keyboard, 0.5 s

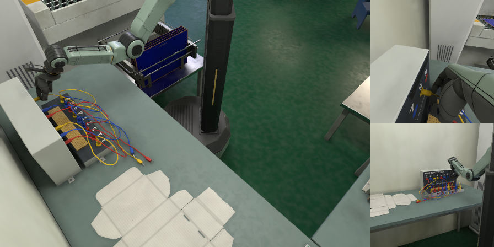R -651 858 836, -25 85 -47, -59 26 77, 0, tips 19 45 130, 25 66 131, 8 54 76, -13 51 68. Base. Camera 1761, 0 78 63, 100 0 0

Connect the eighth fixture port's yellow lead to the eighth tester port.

> thumb 0 -3 4 index -1 3 5 middle 0 0 1
